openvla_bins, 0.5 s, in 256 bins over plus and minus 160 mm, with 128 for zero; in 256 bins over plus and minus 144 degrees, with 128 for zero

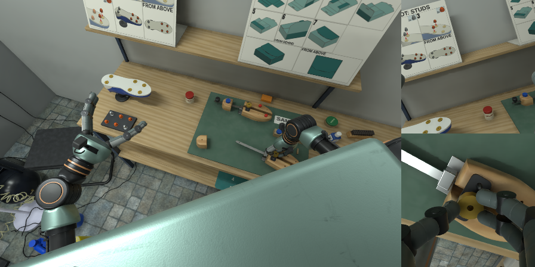R 334 87 841, 0 47 88, 99 -9 5, 16, tips 0 -16 144, 12 16 145, -12 17 145. L -229 -58 523, 43 -84 33, 87 48 9, 126, tips 0 75 145, 12 -74 147, -12 -74 147. Base. Camera 863, 0 -47 -88

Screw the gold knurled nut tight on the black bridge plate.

128 126 124 128 132 136 40 128 110 135 128 143 133 128 143 133 128 128 128 128 128 128 255 128 128 128 128 128 128 128 128 128 128 128 128
